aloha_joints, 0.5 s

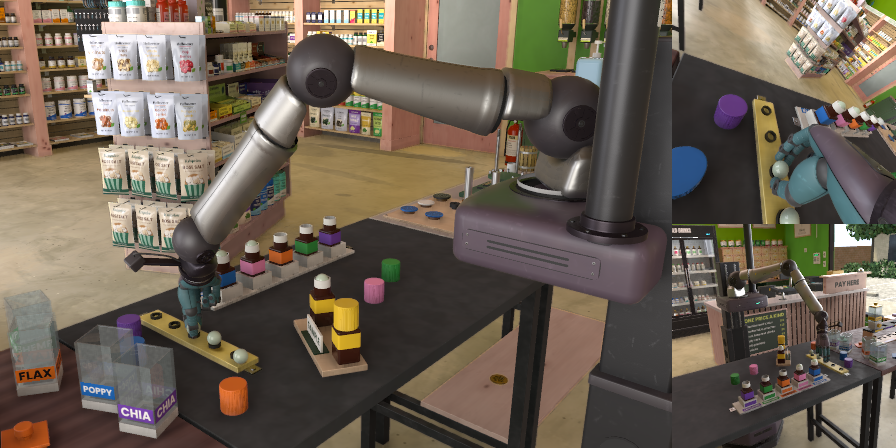R joints -42 79 -15 65 -40 34 109, 626 250 33, 0 0 -100, 81 -59 0, 23, tips 16 27 125, 24 65 126, 6 66 125, -10 40 66, -21 39 60. Torso joints 833. Base. Camera -285 916 582, 62 -73 -30, -76 -65 0
[-0.731, 1.384, -0.270, 1.126, -0.690, 0.585, 1.903, 0.24, 0.016, 0.027, 0.125, 0.024, 0.065, 0.126, 0.006, 0.066, 0.125, -0.010, 0.040, 0.066, -0.021, 0.039, 0.060, 0.833, 0.000, 0.000, 0.000]

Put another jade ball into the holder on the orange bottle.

[-0.731, 1.384, -0.272, 1.128, -0.690, 0.582, 1.904, 0.06, 0.015, 0.032, 0.123, 0.024, 0.061, 0.124, 0.006, 0.064, 0.124, -0.010, 0.040, 0.061, -0.021, 0.040, 0.055, 0.833, 0.000, 0.000, 0.000]
